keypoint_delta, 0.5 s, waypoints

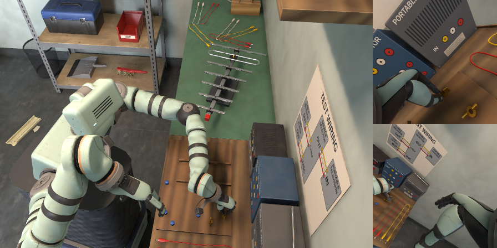R -108 681 340, 0 100 0, 95 0 -30, 81, tips 13 -10 103, 18 89 104, 3 90 105. L 138 1095 512, 0 100 -1, -100 0 8, 0, tips 12 -33 104, 14 -44 105, 5 -38 53. Base. Camera 1134, 0 76 65, 100 1 0

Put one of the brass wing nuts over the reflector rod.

R500500501t500500500i500500500 L525409656506501501506500498t503490496i502510496m500500500 B500500500
